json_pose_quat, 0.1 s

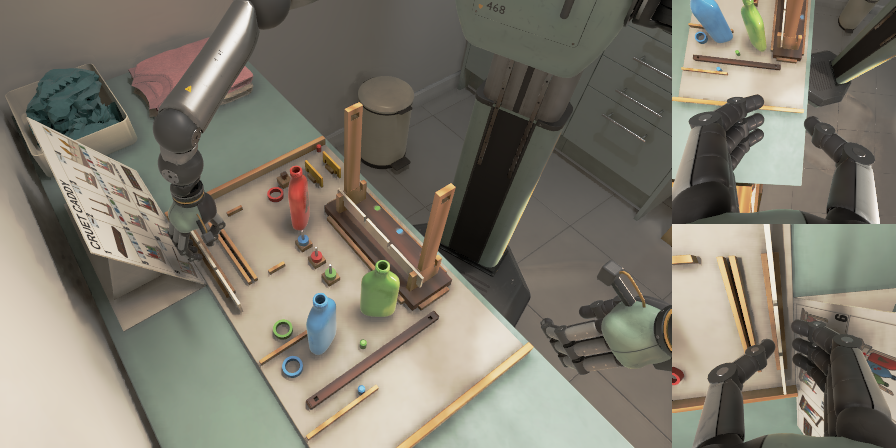R 675 -381 93, 9 -3 -100, 94 -32 9, 19, tips 0 -20 146, 23 17 147, 0 17 147, -23 17 147. L 543 297 310, -18 -51 -84, -95 30 3, 46, tips 0 33 144, 23 -31 146, 0 -31 146, -23 -32 146. Base. Camera 978 204 949, -48 -36 -80, -59 81 -1
{"right": {"position": [0.675, -0.381, 0.093], "rotation": [0.036, 0.812, 0.581, 0.028], "gripper": 0.019, "thumb": [0.000, -0.020, 0.146], "index": [0.023, 0.017, 0.147], "middle": [0.000, 0.017, 0.147], "ring": [-0.023, 0.017, 0.147]}, "left": {"position": [0.543, 0.297, 0.310], "rotation": [0.233, 0.569, -0.773, 0.156], "gripper": 0.046, "thumb": [0.000, 0.033, 0.144], "index": [0.023, -0.031, 0.146], "middle": [0.000, -0.031, 0.146], "ring": [-0.023, -0.032, 0.146]}, "base": [0.000, 0.000, 0.000]}

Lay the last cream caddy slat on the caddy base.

{"right": {"position": [0.671, -0.380, 0.073], "rotation": [0.026, 0.814, 0.580, 0.023], "gripper": 0.016, "thumb": [0.000, -0.018, 0.145], "index": [0.023, 0.016, 0.147], "middle": [0.000, 0.016, 0.147], "ring": [-0.023, 0.015, 0.147]}, "left": {"gripper": 0.047}}
